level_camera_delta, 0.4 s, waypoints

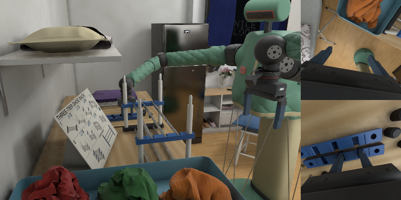R -150 559 1443, 0 100 1, 97 0 22, 45. L 345 284 714, 0 100 0, -40 0 92, 110. Base. Camera 590, 0 30 95, 100 1 0

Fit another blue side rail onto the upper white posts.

R500500500500500500485 L500500500 B500500500
